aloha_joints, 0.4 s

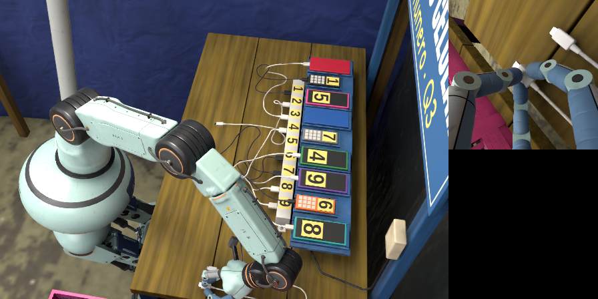R joints 46 60 65 -13 90 -23, 243 -404 28, -67 25 -70, 66 -24 -71, 10, tips 0 -10 143, 14 5 145, -14 4 145. Torso joints 243. Base. Camera 223 -912 1232, 8 61 -78, 99 -15 -1
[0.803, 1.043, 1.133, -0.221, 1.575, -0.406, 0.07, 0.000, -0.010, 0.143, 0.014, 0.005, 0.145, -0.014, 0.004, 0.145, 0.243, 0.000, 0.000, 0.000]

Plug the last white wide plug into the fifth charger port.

[0.722, 0.824, 1.368, -0.330, 1.501, -0.501, 0.00, 0.000, -0.004, 0.140, -0.003, -0.002, 0.136, 0.003, -0.002, 0.136, 0.243, 0.000, 0.000, 0.000]
